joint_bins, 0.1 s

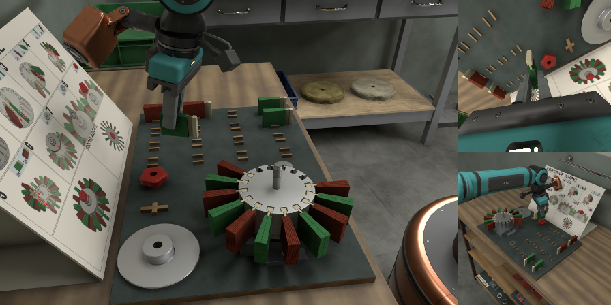R joints -7 17 83 -4 70 22, 861 89 126, 18 -4 -98, 24 97 1, 13. Camera 755 647 441, 2 -82 -57, -100 -1 -1

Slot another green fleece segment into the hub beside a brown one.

123 123 135 123 129 159 1
